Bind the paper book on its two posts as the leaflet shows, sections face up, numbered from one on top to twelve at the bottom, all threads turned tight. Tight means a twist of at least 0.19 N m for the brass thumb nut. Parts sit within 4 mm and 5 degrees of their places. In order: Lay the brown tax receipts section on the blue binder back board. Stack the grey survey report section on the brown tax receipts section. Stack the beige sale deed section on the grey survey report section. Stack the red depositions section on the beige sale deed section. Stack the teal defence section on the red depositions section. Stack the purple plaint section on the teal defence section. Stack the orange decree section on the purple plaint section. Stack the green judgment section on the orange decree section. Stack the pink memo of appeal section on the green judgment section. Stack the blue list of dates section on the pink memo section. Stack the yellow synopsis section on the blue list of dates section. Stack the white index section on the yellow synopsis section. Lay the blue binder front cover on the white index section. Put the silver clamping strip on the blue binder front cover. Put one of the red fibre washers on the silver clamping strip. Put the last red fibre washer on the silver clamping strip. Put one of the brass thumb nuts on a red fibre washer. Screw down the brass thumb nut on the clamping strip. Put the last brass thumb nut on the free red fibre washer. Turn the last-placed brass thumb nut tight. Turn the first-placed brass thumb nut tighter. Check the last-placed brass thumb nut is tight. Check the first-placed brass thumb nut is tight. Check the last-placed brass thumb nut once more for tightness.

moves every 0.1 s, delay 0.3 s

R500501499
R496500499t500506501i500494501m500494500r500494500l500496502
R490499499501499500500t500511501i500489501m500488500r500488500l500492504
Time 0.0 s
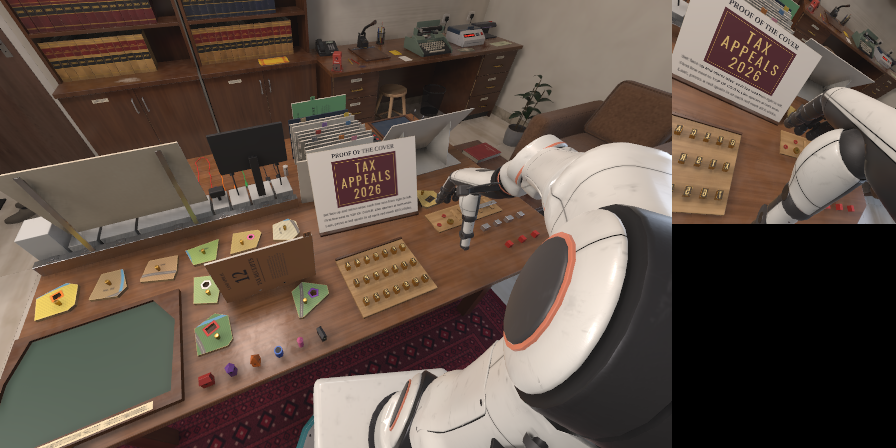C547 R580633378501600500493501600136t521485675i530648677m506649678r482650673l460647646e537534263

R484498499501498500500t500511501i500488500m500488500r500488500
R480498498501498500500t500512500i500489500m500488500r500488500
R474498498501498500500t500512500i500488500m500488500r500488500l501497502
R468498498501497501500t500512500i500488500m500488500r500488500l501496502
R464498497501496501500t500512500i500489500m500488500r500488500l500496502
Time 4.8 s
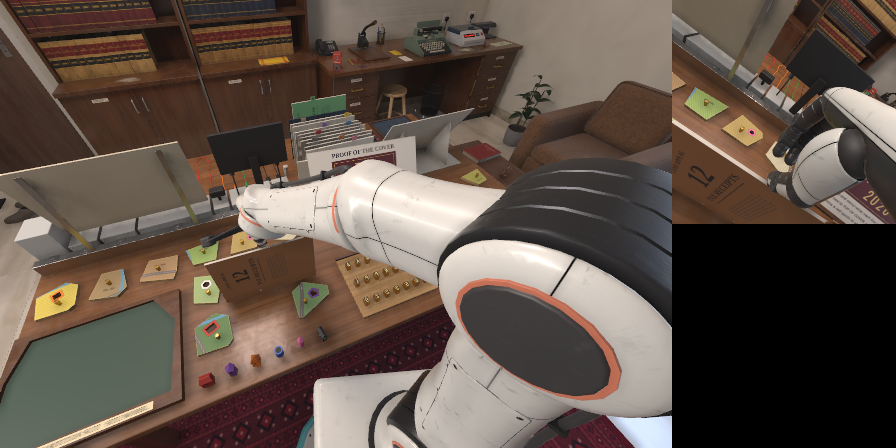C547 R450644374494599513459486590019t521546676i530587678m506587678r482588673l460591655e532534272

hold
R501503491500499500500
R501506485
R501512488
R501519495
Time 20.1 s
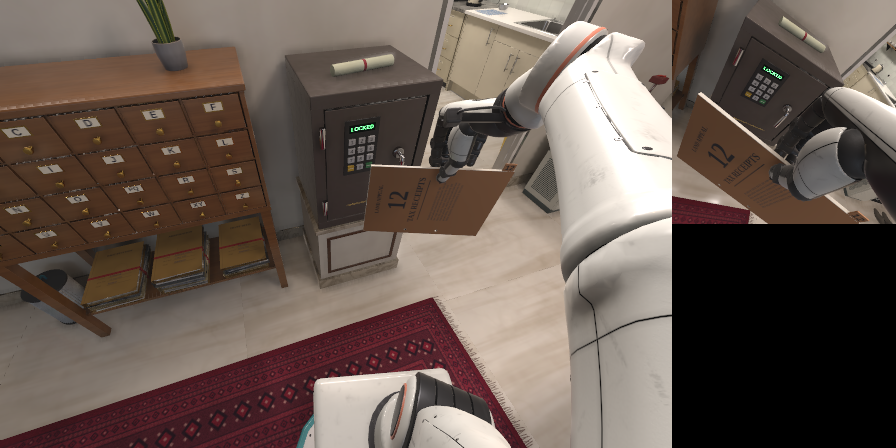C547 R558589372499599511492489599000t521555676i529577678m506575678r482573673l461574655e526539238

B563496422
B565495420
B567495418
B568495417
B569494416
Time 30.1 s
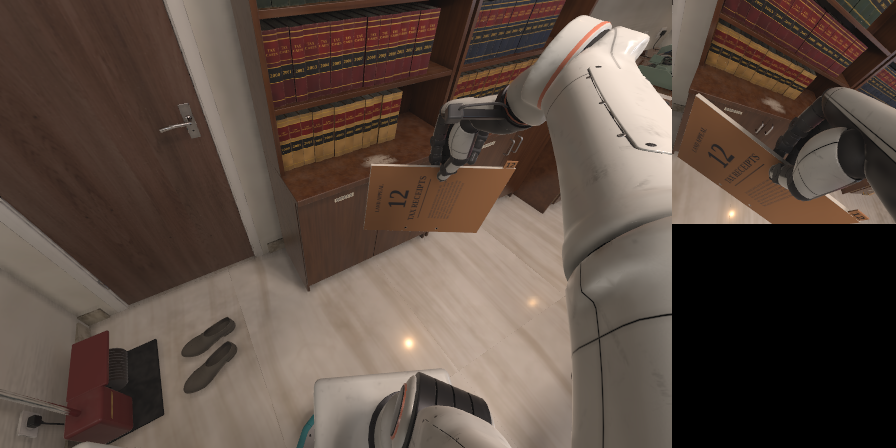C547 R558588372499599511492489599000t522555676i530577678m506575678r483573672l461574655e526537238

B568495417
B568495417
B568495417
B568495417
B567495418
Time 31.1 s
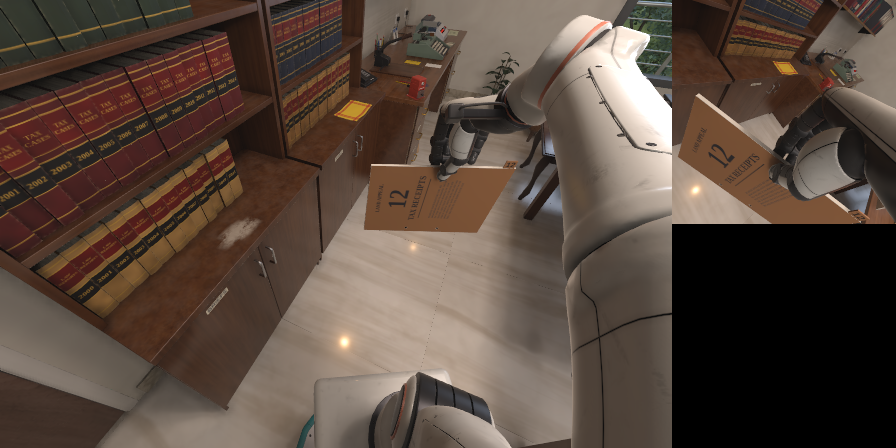C547 R558588372499599510492490599000t522555676i530577678m506575678r483573673l461574655e527537238

B551497438
B547498444
B542498449
B537498454
B533499459
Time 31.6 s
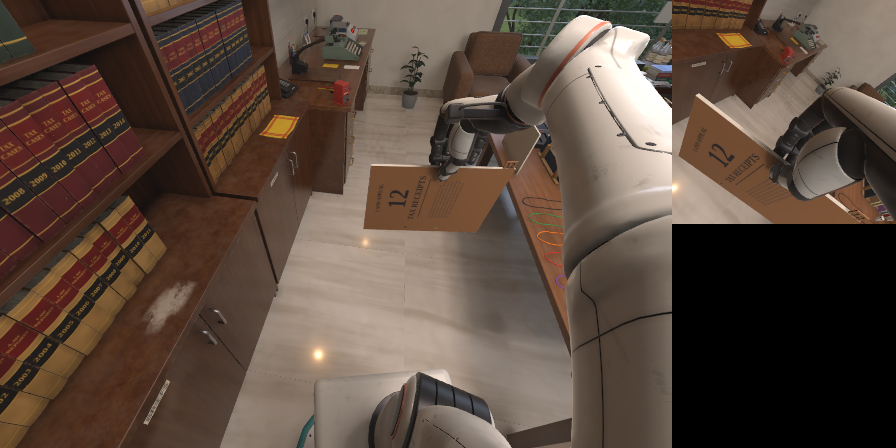C547 R558588372499599510492489599000t522555676i530577678m506575678r483573673l461574655e527537238

B528499465
B524499472
B518500479
B512500485
B506500492
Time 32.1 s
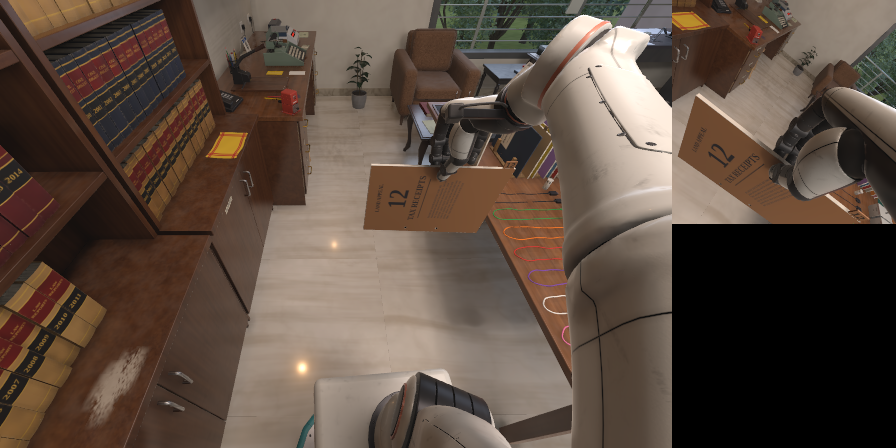C547 R558588372499599511492489599000t522555676i530577678m506575678r483573673l461574655e526537238

hold
hold
hold
hold
hold
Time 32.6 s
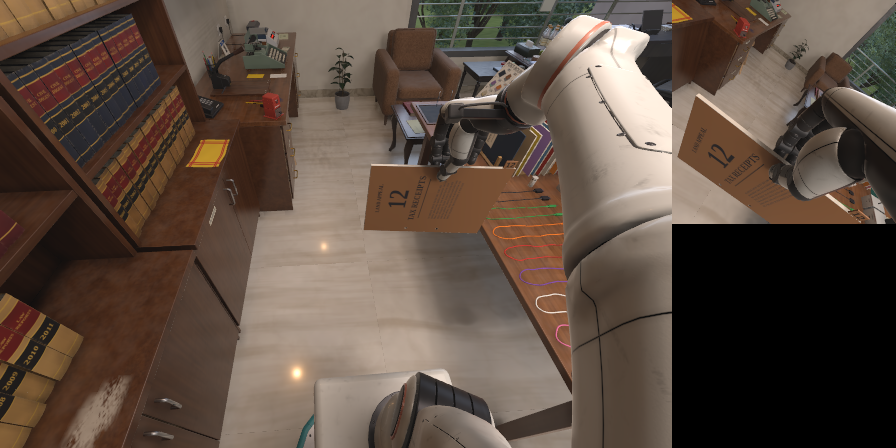C547 R558588372499599510492489599000t522555676i530577678m506575678r483573673l461574655e526537238

B501500500
B505500500
B510500500
B516500500
B522500500
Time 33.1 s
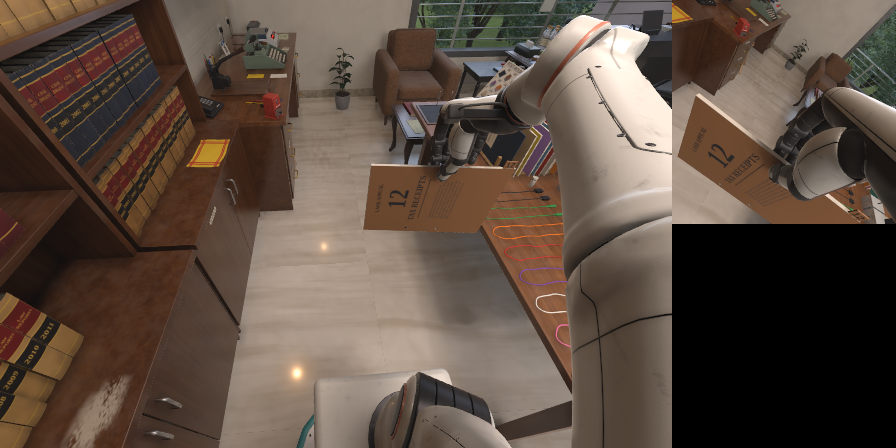C547 R558588372499599511492489599000t522555676i530577678m506575678r483573673l461574655e526537238

B528500500
B533500500
B538500500
B543499500
B548499500
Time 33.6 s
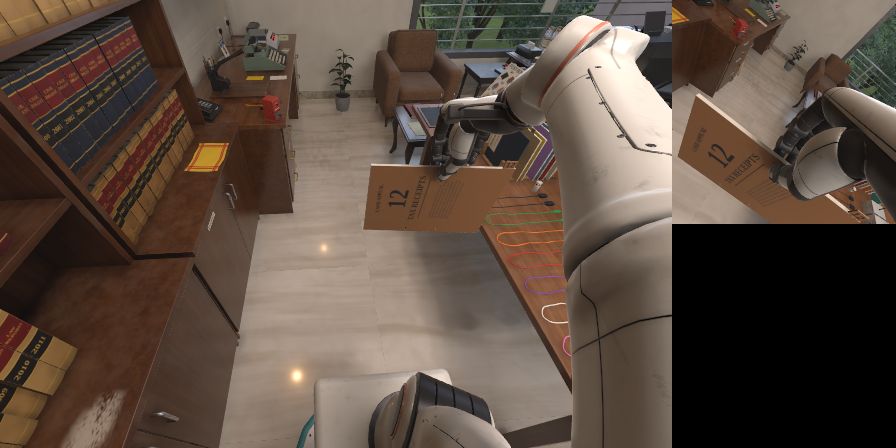C547 R558588372499599511492489599000t522555676i530577678m506575678r483573673l461574655e526537238

B552500500
Rt502527490i498482493 B556500500
B559500500
B562500499
B565500499
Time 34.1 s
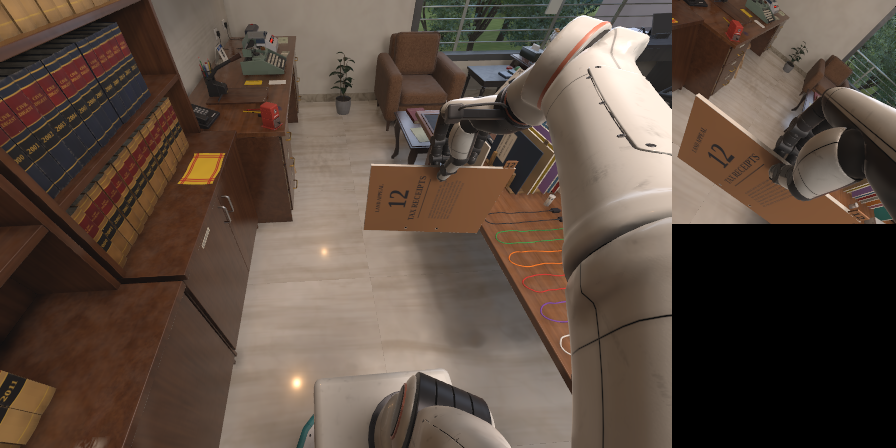C547 R558588372499599511492489599000t522555676i530577678m506575678r483573673l461574655e526537238

B568499500
B569499500
B571500500
B572500500
B574500500
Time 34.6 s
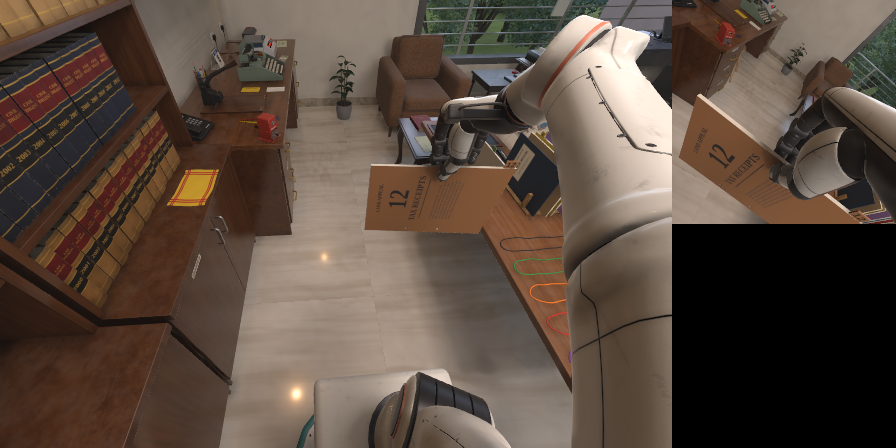C547 R558588372499599511492489599000t522555676i529578678m506575678r483573672l461574655e526537238

B573500500
B573500500
B573499500
B571499500
B569500500
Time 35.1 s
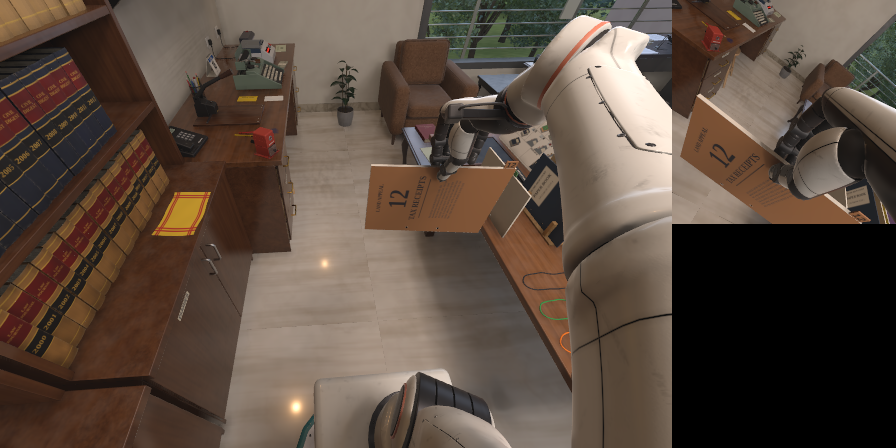C547 R558588372499599511492489599000t522555676i529578678m506575678r483573672l461574655e526537238

B566500500
B563500500
B561500499
B558499499
B554499500
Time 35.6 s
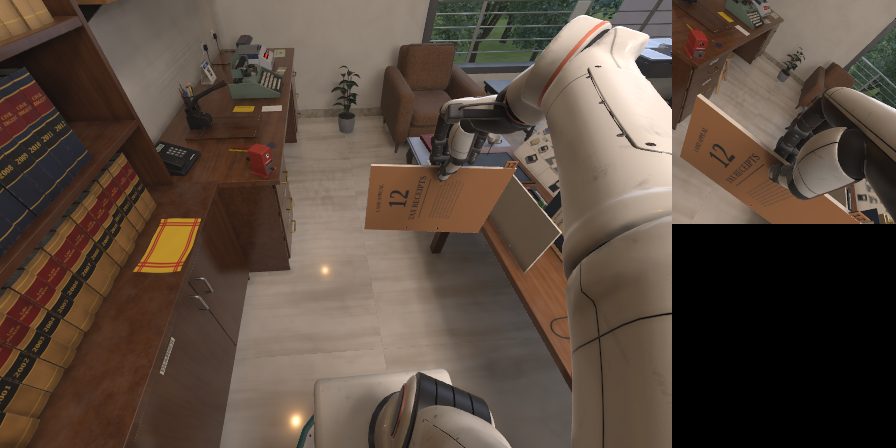C547 R558588372499599510492489599000t522555676i529578678m506575678r483573672l461574655e526537238

B549500500
B545500500
B540500500
B535500500
B530500500
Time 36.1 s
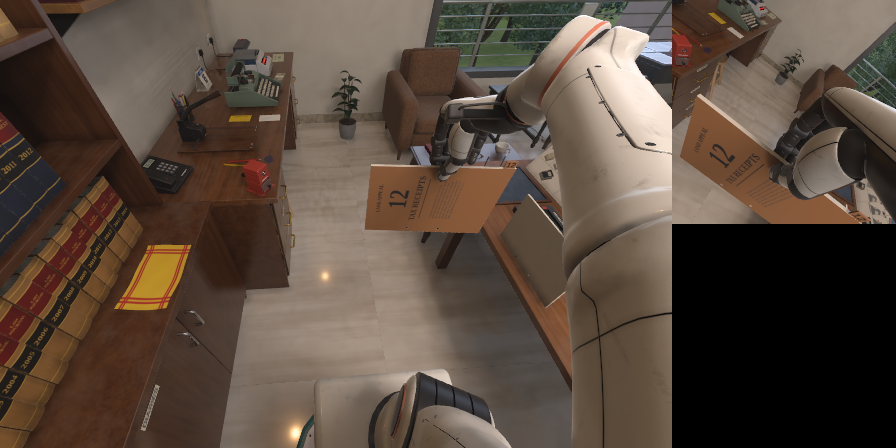C547 R558588372499599510492489599000t522555676i529578678m506575678r483573672l461574655e526537238

B525500500
Rt502527489m500495498r500498499 B519500500
B513500500
B508500500
B503500499
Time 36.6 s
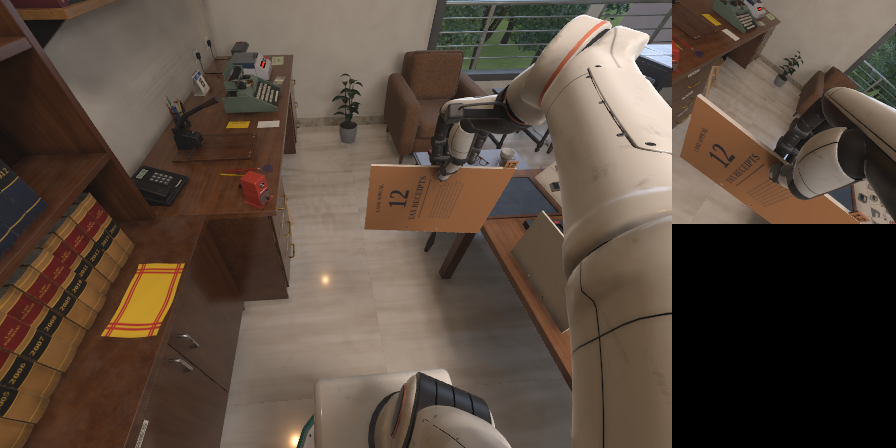C547 R558588372499599510492490599000t522555676i529578678m506575678r483573672l461574655e526537237

B503502495
B507504489
B512506482
B516508476
B521511469
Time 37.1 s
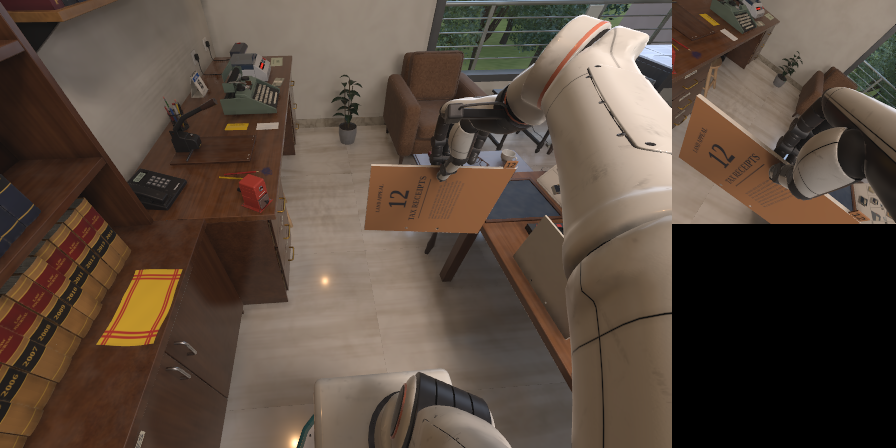C547 R558588372499599511492489599000t522555676i529578678m505576678r483573673l461574655e526537238

B525513463
B528515457
B532516452
B536518446
B540519441
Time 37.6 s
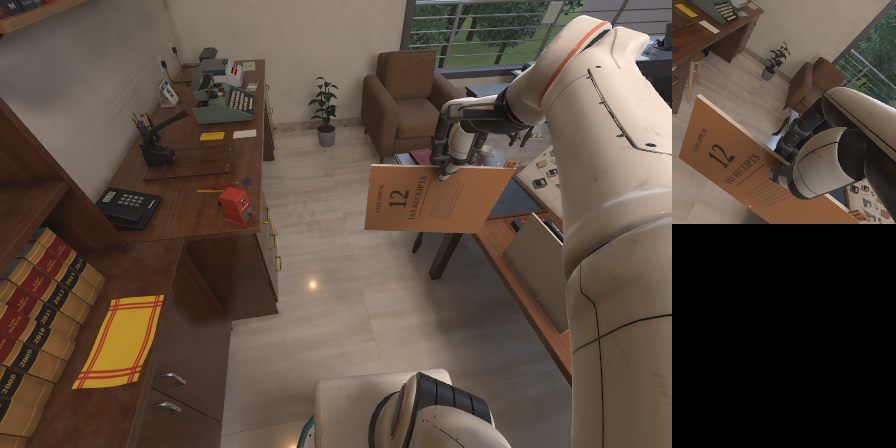C547 R558588372499599511492489599000t522555676i529578678m505576678r483573673l461574655e526537238

B543520437
B546522432
B548523428
B550524425
B552524423
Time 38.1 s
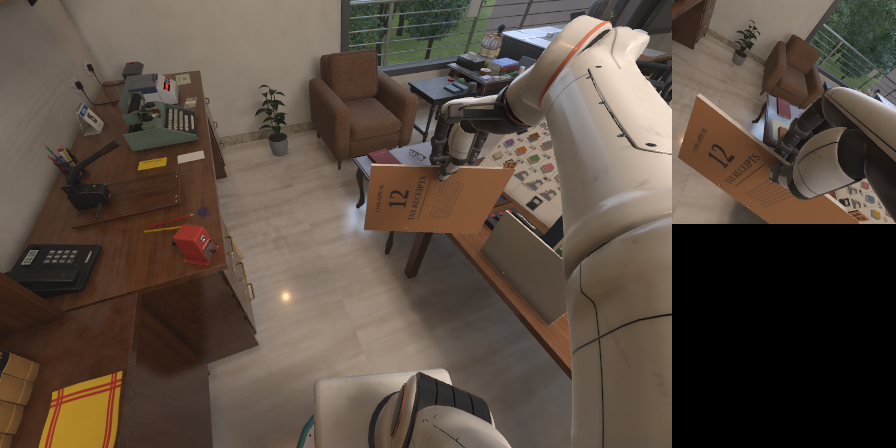C547 R558588372499599511492489599000t522555676i529578678m505576678r483573672l461574655e526537238

B554525421
B555525418
B556526417
B556526417
B556526417
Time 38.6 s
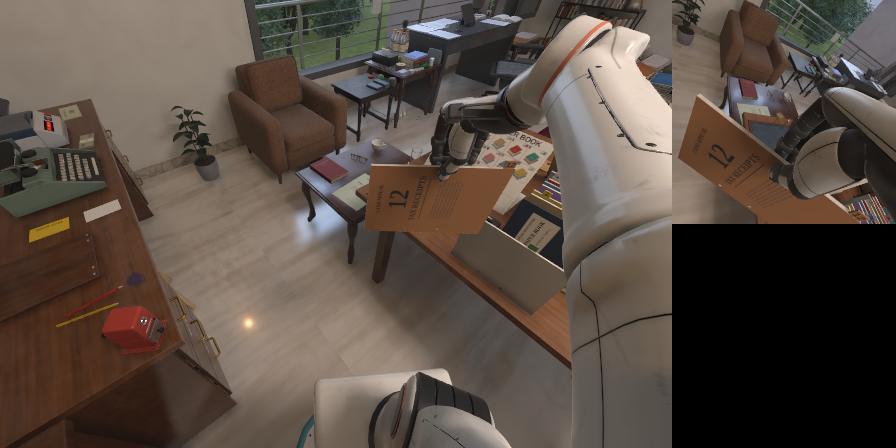C547 R558588372499599511492489599000t522555676i529578678m505576678r483573672l461574655e526537238

B556525418
B555525419
B554525419
B552525422
B552524423
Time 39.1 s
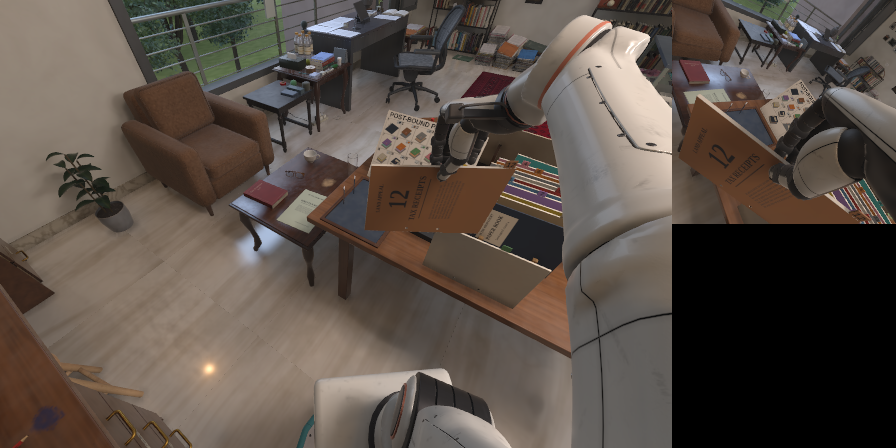C547 R558588372499599511492489599000t522555676i529578678m505576678r483573672l461574655e527537238

B549523428
B547522431
B544521434
B541520438
B537518444
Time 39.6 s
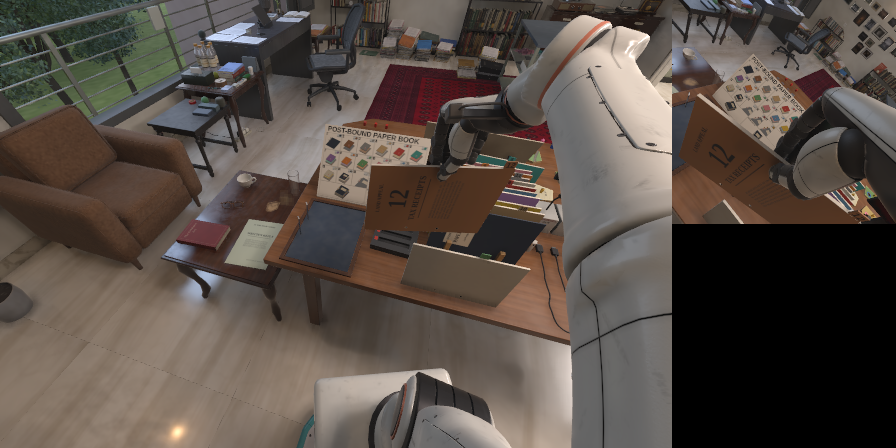C547 R558588372499599511492489599000t522555676i529578678m505576678r483573672l461574655e527537238

B534517449
B530515454
B526513461
B522511467
B518510472
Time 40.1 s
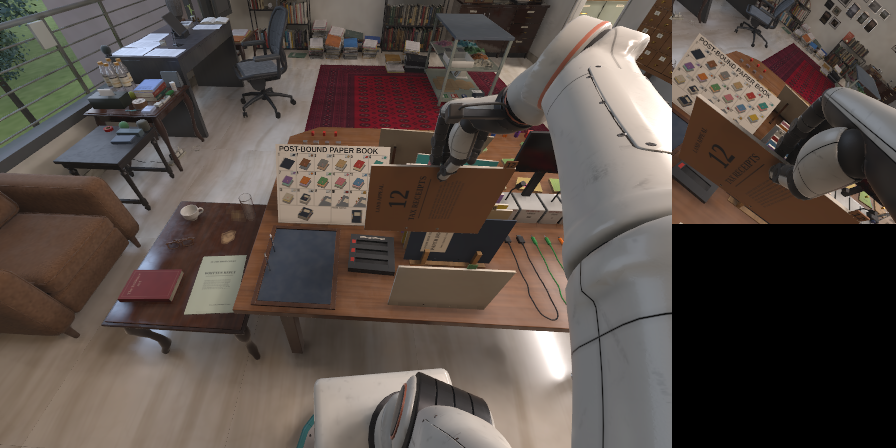C547 R558588372499599511492489599000t522555676i529578678m505576678r483573672l461574655e526537238

Ri499481492r500499499 B514508479
B509505486
B505502493
hold
hold
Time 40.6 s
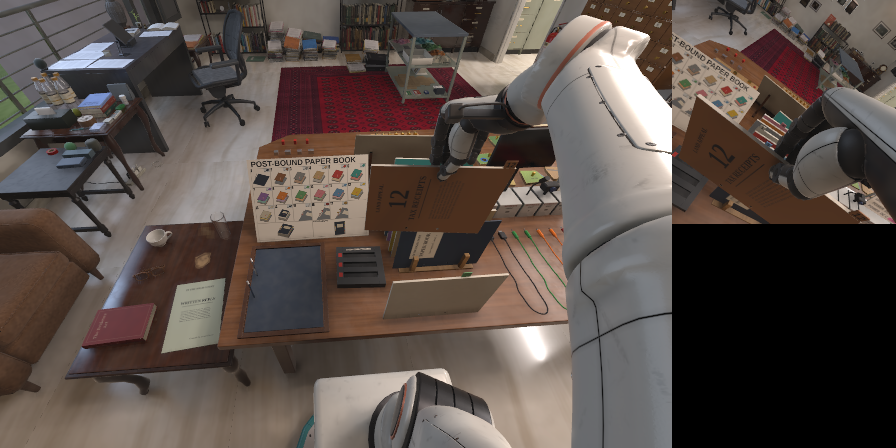C547 R558588372499599511492489599000t522555676i529578678m505576678r483573672l461574655e527537238

hold
R493497501497503500500
R484495502492506500500
R473493503487510500500
R465492505483514501500
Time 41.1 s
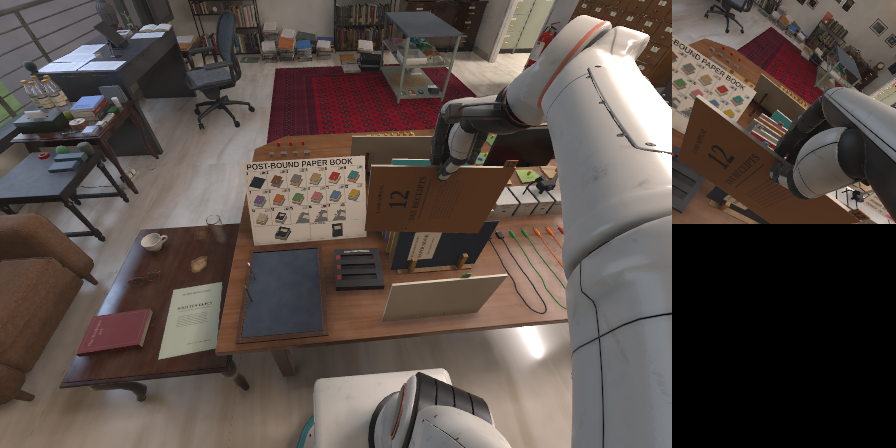C547 R558588372499599511492489599000t521555676i529577678m505576678r483574672l461574655e526537238

R460495506481516502500
R459499506480517504500
R459506505480517506500
R462514504480517507500
R466522503480516508500
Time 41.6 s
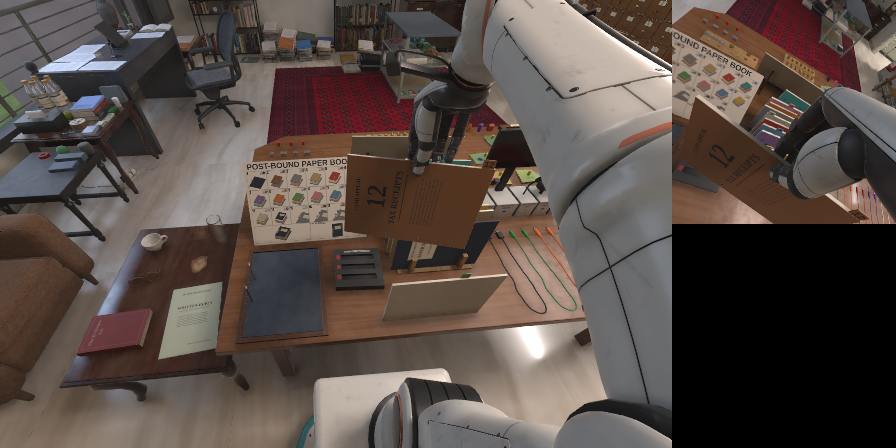C547 R543585373497599486514514598000t521555676i529577678m505576678r483574672l461574655e536534247

R469528503481516510500t502527489m501494497r500499500
R473534502482517512500
R478537501483517513500
R482539499484517514500
R483540499485517514500
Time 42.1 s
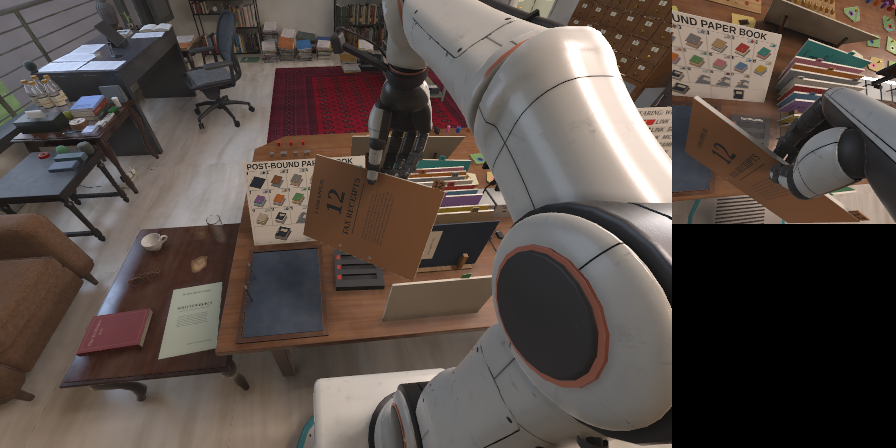C547 R521594373475587457539550578000t521555676i529577678m506576678r482574672l461574655e538532270

R484541498485518515500
R484540498487517516500
R484540497489517517500
R483541496490518518500
R483541495491519519500
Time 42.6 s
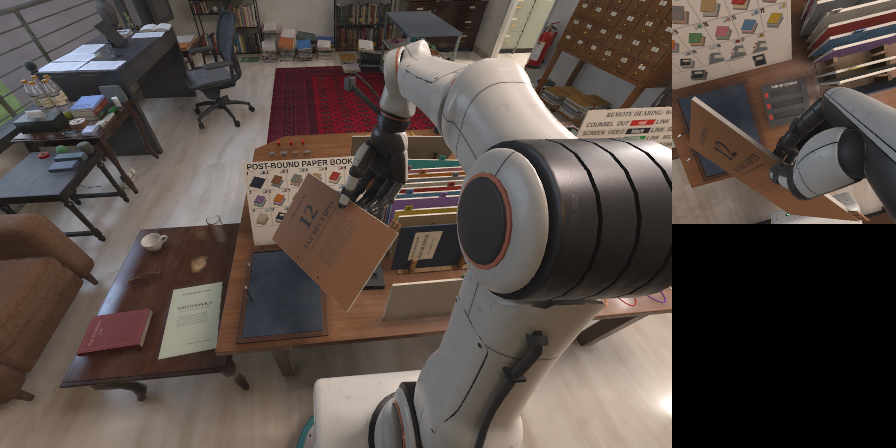C547 R508615373440561449542579544000t521555676i529577678m506576678r482574673l461574655e538534285

R483541494492519519500
R483542494494519519500
R482542494495519519500
R481544493497518520500
R480545492498518519500
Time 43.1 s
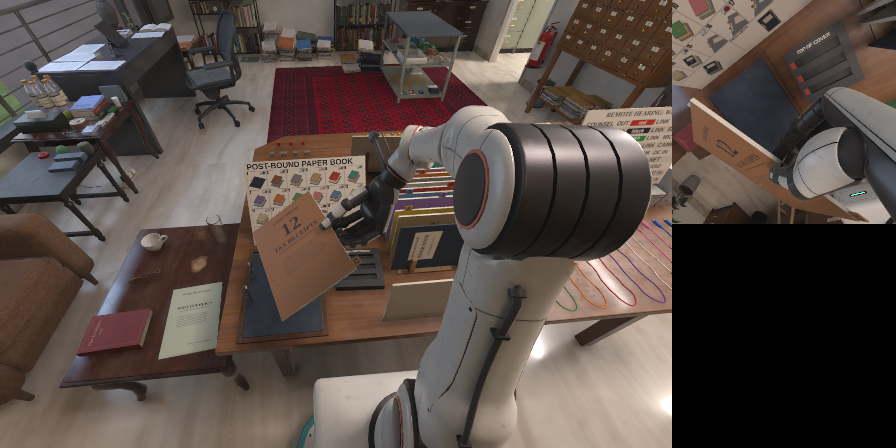C547 R496636372410526464521596516000t521555677i529577678m506576678r482574673l461574655e541537294

R482542493499514513500
R484535494499508505500
R489524496t502529488i500483493m500495498
R494513497
R498505498
